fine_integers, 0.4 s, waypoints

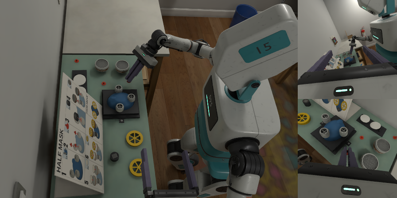R 455 -289 903, 48 40 -78, 64 -77 0, 7. L 334 242 1208, 14 -99 -7, -97 -12 -23, 128. Camera 480 571 1975, -10 -57 -82, -99 -1 13
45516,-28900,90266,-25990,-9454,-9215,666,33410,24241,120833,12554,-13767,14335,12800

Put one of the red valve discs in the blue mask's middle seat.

44510,-22001,95377,-24445,-11933,-8509,430,33420,24263,120825,12555,-13764,14336,12800
